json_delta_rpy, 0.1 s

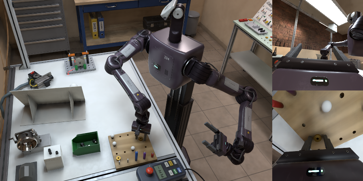R 361 102 36, 0 0 -100, 60 -80 0, 41. L 250 445 319, 45 -69 57, -84 -55 0, 110. Base. Camera 1059 820 1282, -51 -56 -65, -76 65 3

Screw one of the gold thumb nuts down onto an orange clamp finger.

{"right": {"grip": 0.17}}
